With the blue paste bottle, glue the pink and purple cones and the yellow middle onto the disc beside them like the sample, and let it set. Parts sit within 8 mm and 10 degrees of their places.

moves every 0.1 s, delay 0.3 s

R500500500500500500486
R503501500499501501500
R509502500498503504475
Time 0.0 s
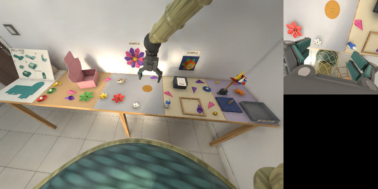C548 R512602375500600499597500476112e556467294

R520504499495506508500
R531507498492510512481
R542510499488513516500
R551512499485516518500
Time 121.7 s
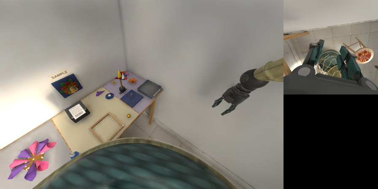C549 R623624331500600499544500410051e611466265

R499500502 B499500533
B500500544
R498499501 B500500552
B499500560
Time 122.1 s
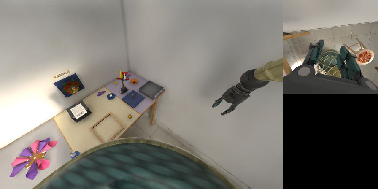C548 R623624332500600500544500410051e611466266

B499500567
R499500500 B500500573
R499500501 B500500577
B500500578
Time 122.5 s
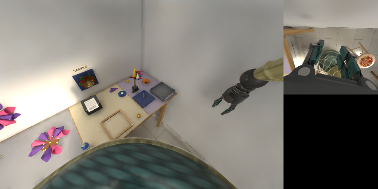C548 R622624332500600500544500410051e611466266

B500500578
B500500576
B500500573
B500500568
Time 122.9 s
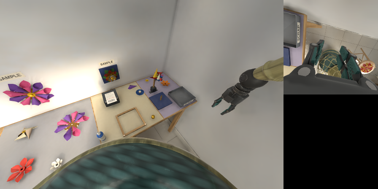C548 R622624332500600500544500410051e611466266

B500500562
B500500554
B500500545
R500500499 B500500534
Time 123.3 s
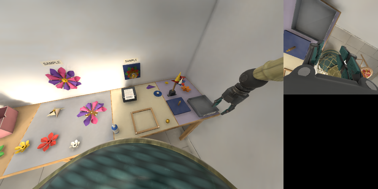C548 R622624332500600500544500410051e611466266

R501500498 B500500523
B501500512
R501499498
hold
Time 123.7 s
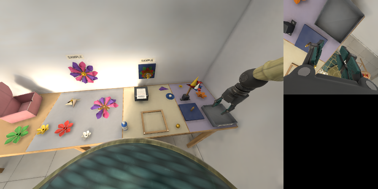C548 R622624332500600500544499410051e611466266

hold
hold
hold
R504498503500500500503
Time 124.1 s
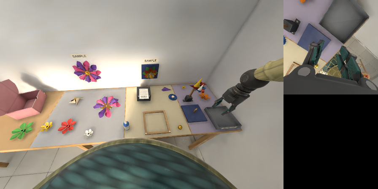C548 R623624331500600500544500410051e611466265

R510494507500501499507
R518490514500502498500
R526486520500503497503
R534482528501504497500
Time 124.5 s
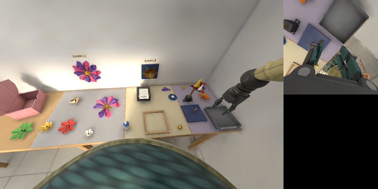C548 R624624332500600500544500410053e612466265

R539479535501504496500e505506508
R536480542501505495500e499508518
R529484549501506494500e491509530
R520489556502506493500e484512540
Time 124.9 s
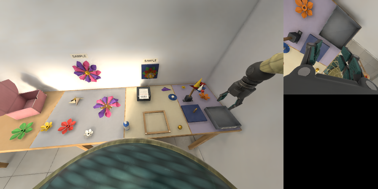C548 R635618340504600500540499408060e612467266

R514493559502507492500e480515545
R510498560502507492500
R508504560503507493500
R506511560503506493500
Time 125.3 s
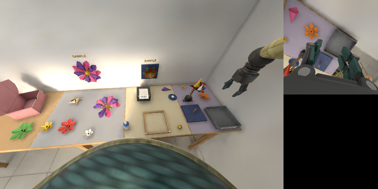C548 R648611361511599501532497405060e610471278

R505517558503506493500e482533550
R504525555503505493500e485538548
R505532551503505494500
R505539547503504495500
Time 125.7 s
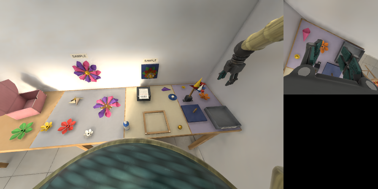C548 R652612387521598502522497403060e601481299

R506544542502503496500
R505546536502502496500
R505544529502502497500
R503536519502501498500
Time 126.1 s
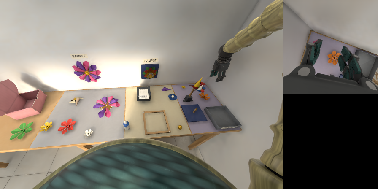C548 R654625409529596502514498401060e596499319

R501526511
R500516504501500499500
R500510501
hold
